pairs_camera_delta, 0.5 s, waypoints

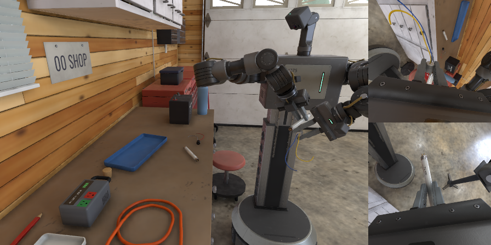R 472 -19 900, 62 69 38, 65 -18 -74, 15. L 388 37 761, -60 44 67, -50 -86 11, 18. Camera 492, 0 -94 -34

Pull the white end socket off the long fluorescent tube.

R: position x=-137 y=+18 z=+16 rotation rx=+8.1 ry=+34.7 rz=+9.4 grip=-6 | L: position x=-2 y=+0 z=+1 rotation rx=-0.3 ry=-0.6 rz=-0.3 grip=-18
